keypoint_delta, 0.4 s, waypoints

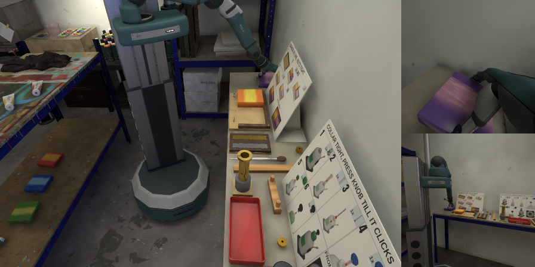R 373 706 1339, 5 94 34, 99 0 -16, 96, tips 16 -27 114, 21 114 119, 4 114 122. Base. Camera 735, -4 64 77, 100 6 0

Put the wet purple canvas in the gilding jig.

R466498505488508465491506493t497500500i500493503m500493502 B500500500
